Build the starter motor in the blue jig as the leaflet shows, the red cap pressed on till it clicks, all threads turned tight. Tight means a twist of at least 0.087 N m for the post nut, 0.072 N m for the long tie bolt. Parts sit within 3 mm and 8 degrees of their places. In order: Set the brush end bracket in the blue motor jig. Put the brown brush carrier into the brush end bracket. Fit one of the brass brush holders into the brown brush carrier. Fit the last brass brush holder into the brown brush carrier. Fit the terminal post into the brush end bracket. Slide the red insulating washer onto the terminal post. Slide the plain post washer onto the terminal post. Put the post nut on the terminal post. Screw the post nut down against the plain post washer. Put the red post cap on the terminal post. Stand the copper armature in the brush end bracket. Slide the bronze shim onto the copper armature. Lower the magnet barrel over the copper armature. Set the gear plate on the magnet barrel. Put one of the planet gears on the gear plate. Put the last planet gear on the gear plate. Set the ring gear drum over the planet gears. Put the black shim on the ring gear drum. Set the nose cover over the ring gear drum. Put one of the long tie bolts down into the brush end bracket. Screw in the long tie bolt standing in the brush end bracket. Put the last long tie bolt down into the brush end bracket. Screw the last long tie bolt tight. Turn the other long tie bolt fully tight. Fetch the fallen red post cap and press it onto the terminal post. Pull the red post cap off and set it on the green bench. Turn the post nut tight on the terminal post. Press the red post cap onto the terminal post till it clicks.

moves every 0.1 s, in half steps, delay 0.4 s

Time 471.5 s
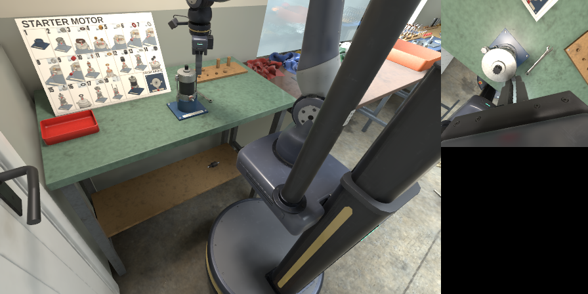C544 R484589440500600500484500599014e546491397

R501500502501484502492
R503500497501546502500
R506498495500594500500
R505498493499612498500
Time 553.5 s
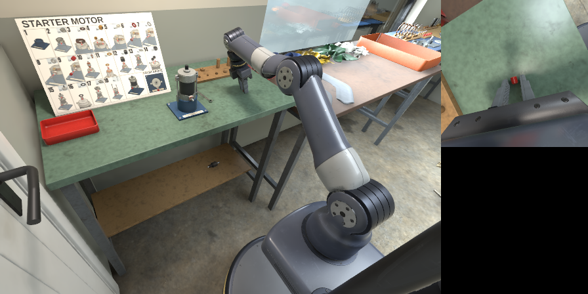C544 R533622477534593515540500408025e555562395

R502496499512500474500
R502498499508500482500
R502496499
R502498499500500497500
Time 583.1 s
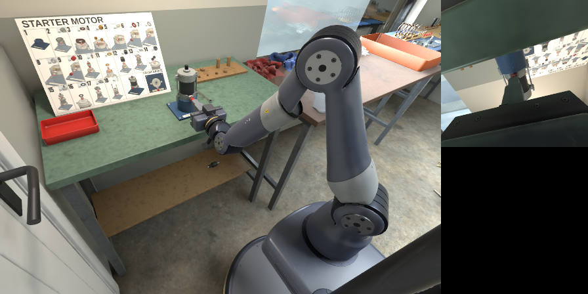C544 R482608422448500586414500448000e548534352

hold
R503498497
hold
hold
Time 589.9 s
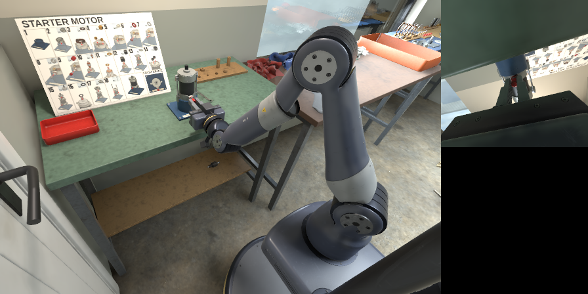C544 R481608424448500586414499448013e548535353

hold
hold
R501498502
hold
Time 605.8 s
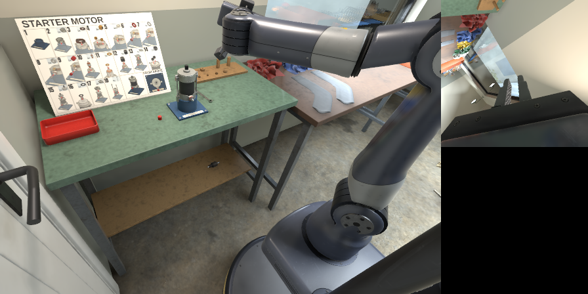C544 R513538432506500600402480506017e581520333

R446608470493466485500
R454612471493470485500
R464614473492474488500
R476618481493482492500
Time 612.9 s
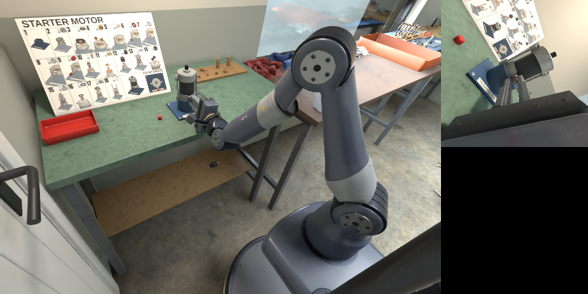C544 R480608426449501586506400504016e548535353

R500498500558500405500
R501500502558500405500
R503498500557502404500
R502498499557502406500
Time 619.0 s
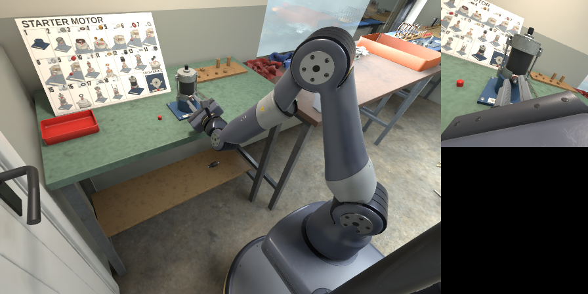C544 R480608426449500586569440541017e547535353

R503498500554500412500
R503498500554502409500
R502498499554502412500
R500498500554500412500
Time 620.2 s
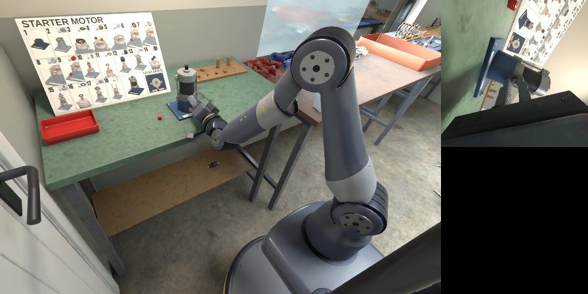C544 R480608426449500586436433462016e547535354

R500500500554502409500
R500498500542502429500
R502498499523500462500
hold
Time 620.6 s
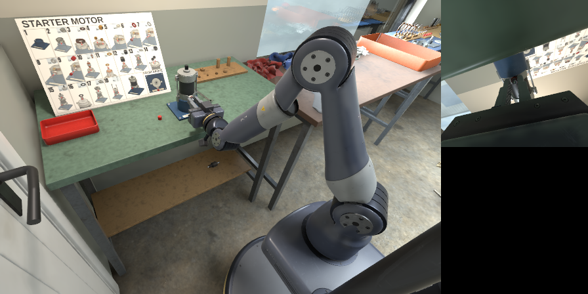C544 R480608426448500585415505448016e548535354

R503498500
hold
R503498500500500500490
hold
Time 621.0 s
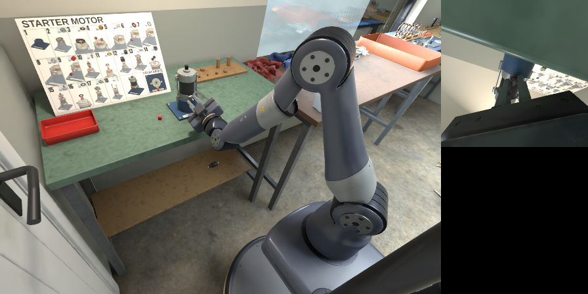C544 R480608426448500586431560458016e547535354

hold
hold
R502500499490500516500
R502500499472500548500
R502500499458498571500
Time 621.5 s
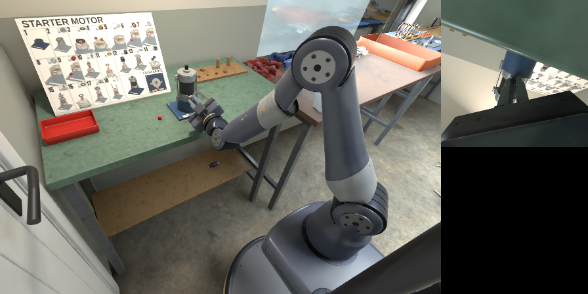C544 R480608426448500586432560459010e548535354

R502500499453498577500
R503500500461500565500
R503500500479500534500
hold
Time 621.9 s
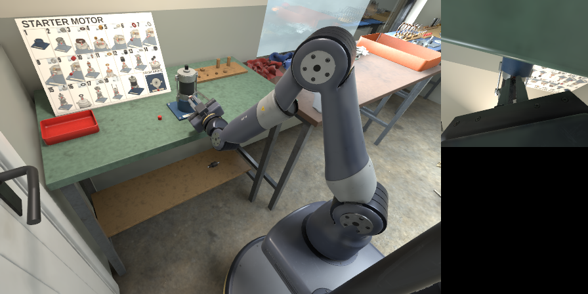C544 R480608426448500586423544454009e547535354

hold
R503500500481500533500
R503498500461500565500
R503500500453500577500
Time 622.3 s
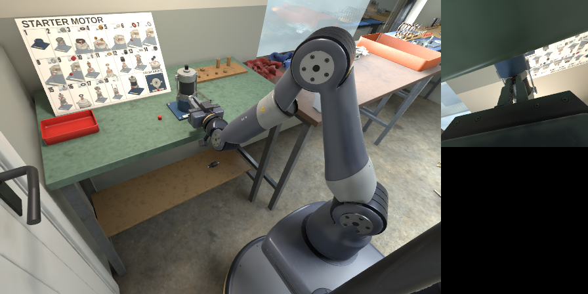C544 R480608426448500585415495448009e547535354

R503500500455500573500
R503500500471500546500
R503500500489502518500
hold
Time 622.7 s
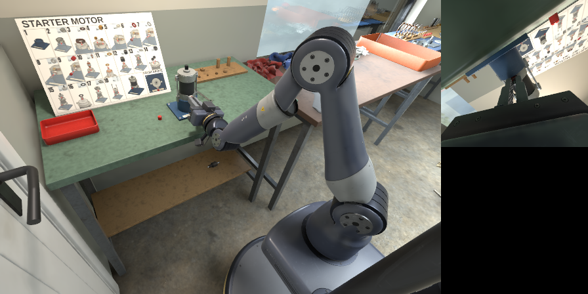C544 R480608426448500585419467451009e547535354

hold
R503500500481500533500
R503500500459500566500
R503500500451500579500
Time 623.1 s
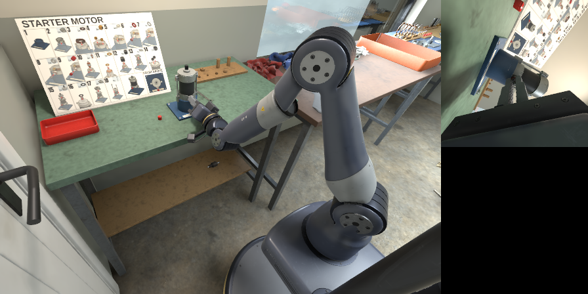C544 R480608426448500586438432462009e547535354

R503500500455500573500
R504502502471500546500
R504502502489500518500
R504502502497500503504
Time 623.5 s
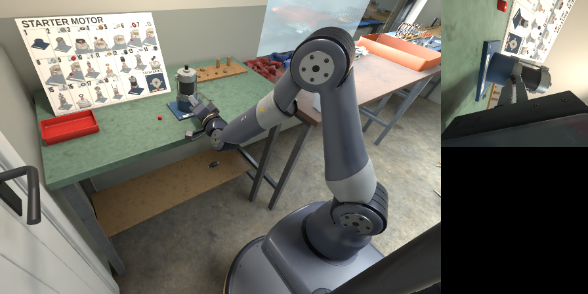C544 R480608426449499586457414473009e547535354

hold
hold
hold
R504502502484500524500
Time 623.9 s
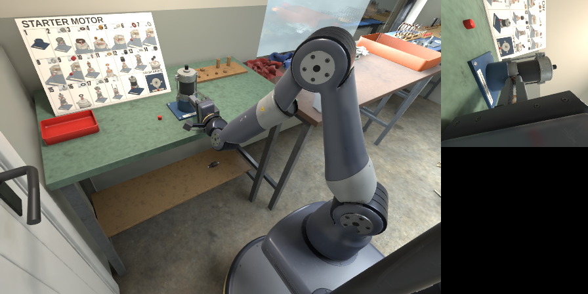C544 R480608426448500586490401493009e547535353

R504502502469500550500
R503502500463500558500
R503504500466500556500
R503504500477500535504
hold
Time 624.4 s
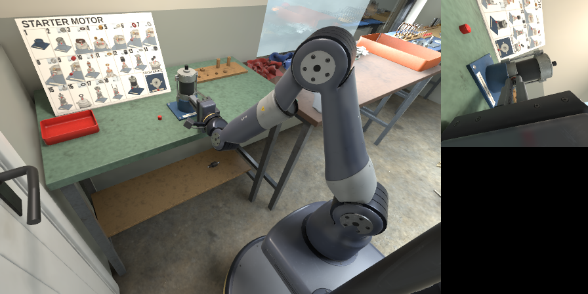C544 R480608426448500586502400501010e548535354

hold
hold
hold
hold
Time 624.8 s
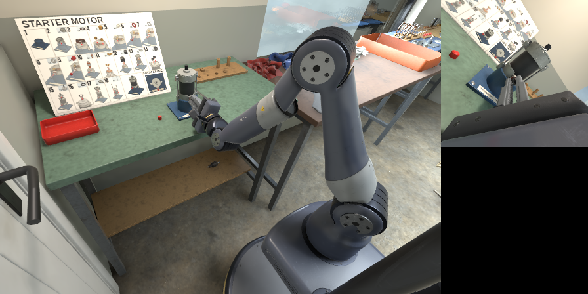C544 R480608426449499586534408520010e547535354

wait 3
R502502499518500466500
R502502499536502437510
R502502499526500454507
R502498499510500481500
hold
R503498500503500497500
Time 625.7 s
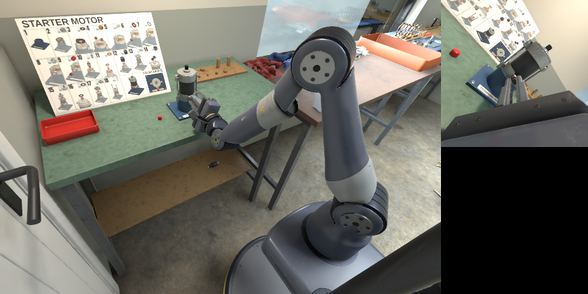C544 R480608426449499586525404515010e547535354

R503498497513500478500
R506500495526500457500
R506498492536500440500
R506498492545500427500
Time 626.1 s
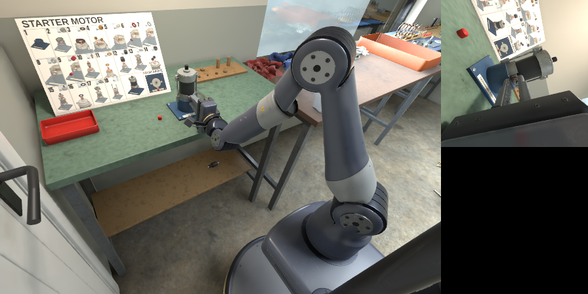C544 R480608426449500586504400503017e547535353

R506498492549500419500
R505500493552502413500
R505498496552502413500
R505500496552500413500
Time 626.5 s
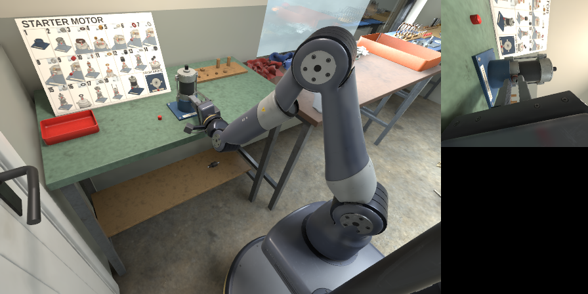C544 R481608425449500586476404486017e548535353

R503498497547500423500
R502500499537500436500
R502500499523500462500
R503498500508500488500
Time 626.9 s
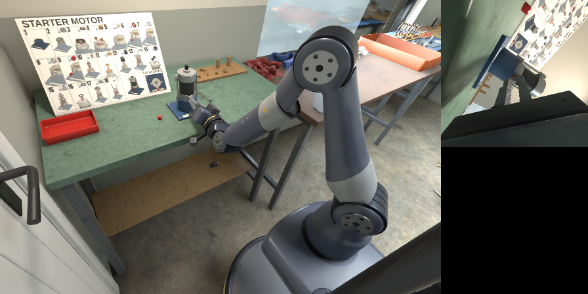C544 R481608424449500586427448456017e548535352

hold
hold
hold
hold
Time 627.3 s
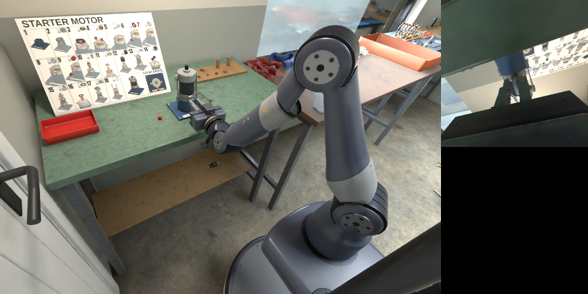C544 R482608423448500586414499448017e548534352

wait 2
R505500493
R510498487
R518498474
R522494468
R524478469500502500500
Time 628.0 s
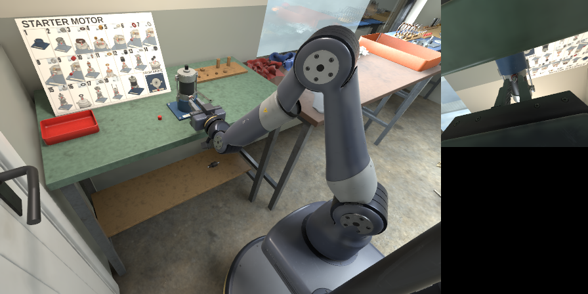C544 R482608423448500586414500448017e548534352

R526456478500506500500
R531430500503516500500
R542414524506528500506
R558410546507544499500
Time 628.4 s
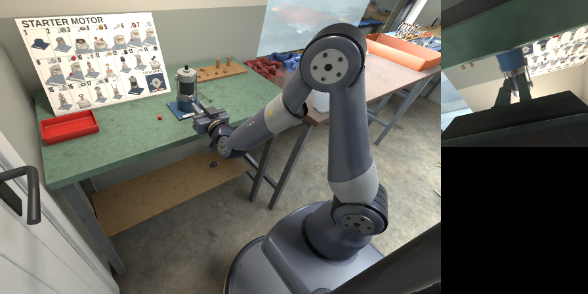C544 R485607418448500586414500448017e550533350

R571410555507556499500
R575410554501562502500
R574410547494564502500
R568414536480562504500
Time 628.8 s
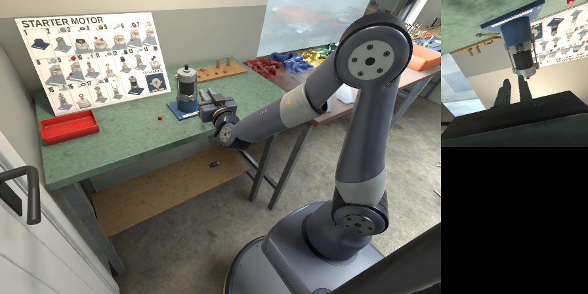C544 R493592419463497593407501463023e560526343

R558426524467558507500
R535444510454548508500
R507466496443534510500
R474488488434518509500
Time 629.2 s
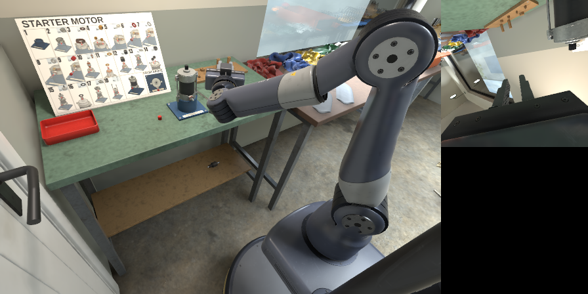C544 R508572430507499600400501507023e565524340

R446508483431502509500
R421524478431488509500
R405536476434476509500
R394550475437468507500
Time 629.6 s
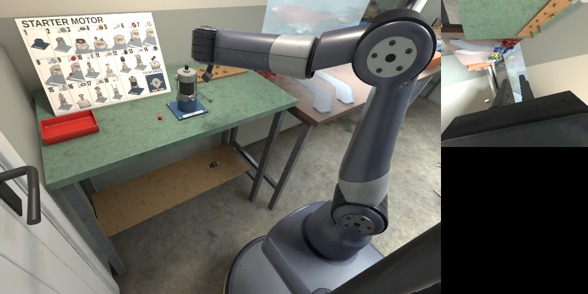C544 R513562432536536586407505537023e565524341

R394558478444464506500
R395568479450460506500
R402574478454460505500
R412582478459460504500
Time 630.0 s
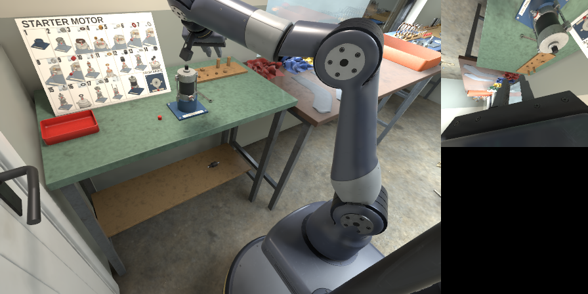C544 R494568427525576560403516521023e554530348

R418590478461460504500
R428596477464462504500
R438598477467464505500
R449592478471468503500
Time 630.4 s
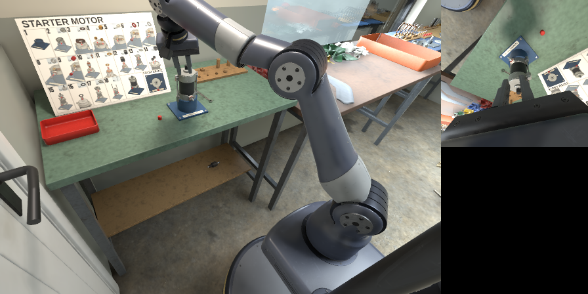C544 R472583422509594533402515486023e539543359

R463580482479476503500
R480556489487486503500
R492532494491492502500
R499512498
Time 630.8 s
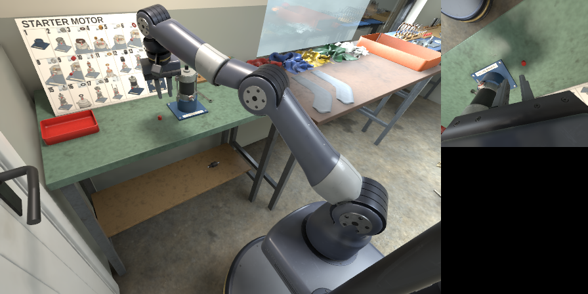C544 R456604417501600508410505457023e527560367

hold
hold
hold
hold
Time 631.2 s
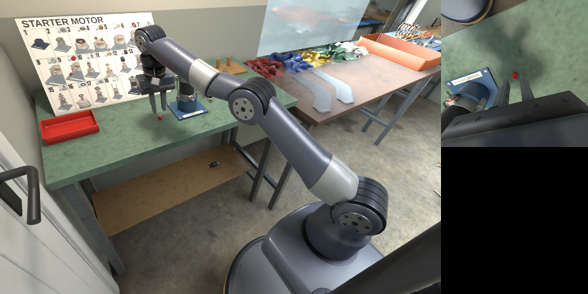C544 R452615414500600499415499447023e523570370

R503508500
R504518499
R503530500
R502532499
R502528499
R503514500
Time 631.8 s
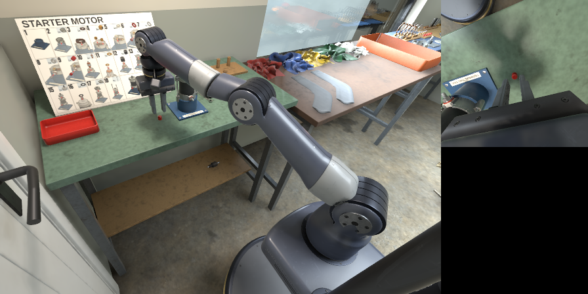C544 R452617415500600499415499447023e523570371

R503504500
hold
hold
R502498499501502502485
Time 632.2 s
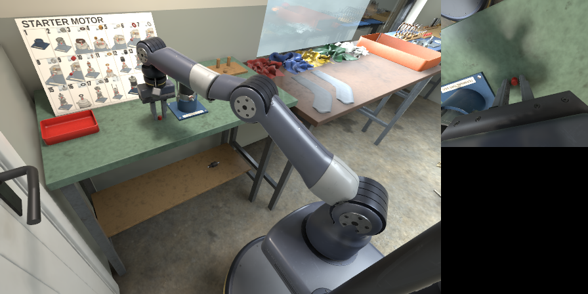C544 R452623414500600499415499448023e524568370

hold
R503496500500500500500
hold
R503498500
hold
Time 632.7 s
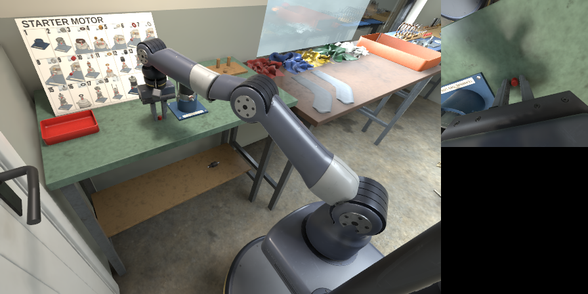C544 R452624415499600499415499448022e524568370

hold
R502492499
R504482499
R516462497503504497500
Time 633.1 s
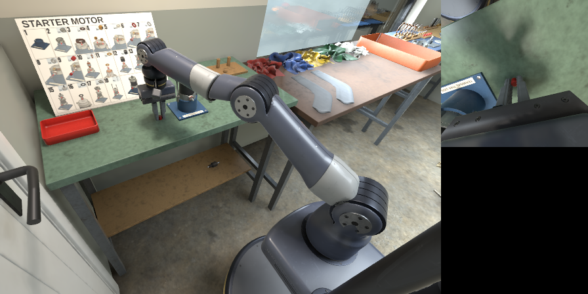C544 R452624415500600499415499448013e524568370

R530444498509508495500
R555430500516518491500
R580428508522528486500
R599430517534536481500
R608442528543542479500
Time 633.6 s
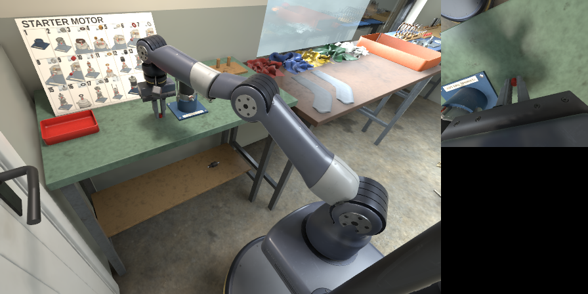C544 R453620415500600500414500449013e525566370

R616448537554544480500
R620450547562544481500
R615450551571540484500
R611450555580534486500
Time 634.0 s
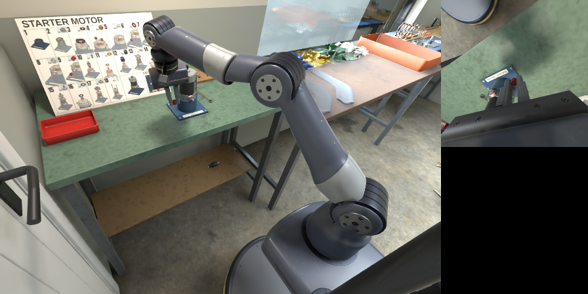C544 R468605417511598516407516468013e534550363

R597448554589522490500
R573448551590508494500
R544452542589490500500
R509464526580472505500
